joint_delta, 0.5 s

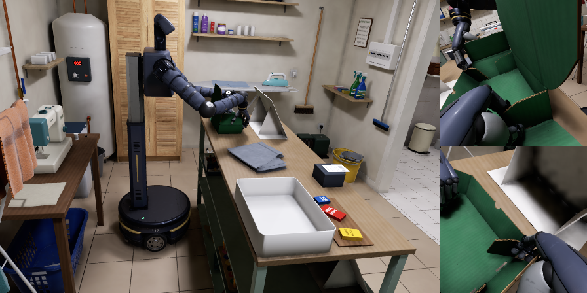R joints 50 34 -54 86 67 -76 18, 542 -134 76, -40 10 -91, 84 45 -31, 75, tips 13 -1 124, 21 88 125, 3 89 125, -12 88 121, -28 90 109. L joints 37 24 -38 67 93 -88 -62, 478 110 19, -37 -21 -90, -6 98 -20, 0, tips 18 -39 124, 21 -52 126, 4 -53 123, -11 -40 115, -27 -49 110. Torso joints 781. Base. Camera 4 -2078 769, 20 90 -40, 98 -19 7

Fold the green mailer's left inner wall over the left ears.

R585365473306556380483482t502512501i500493500m501496500r500502500l500492501 L516476489420501481488500t500481493i499511495m500505499r498491506l500500500 T499 B500500501
